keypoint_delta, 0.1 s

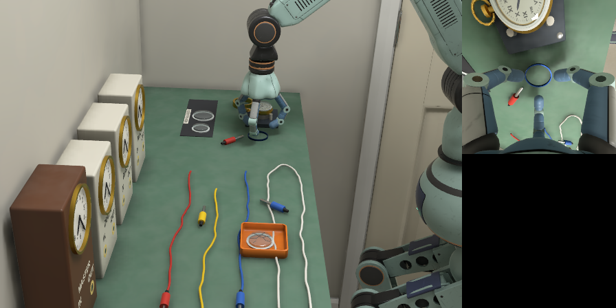R 85 655 1392, 0 100 0, 70 0 -72, 52, tips 0 -34 135, 30 17 135, -30 17 135. Base. Camera 678, 1 46 89, 100 -3 0

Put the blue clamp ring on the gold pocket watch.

R500508500503500497497500503t500500500i500499500m500500500 B500500500
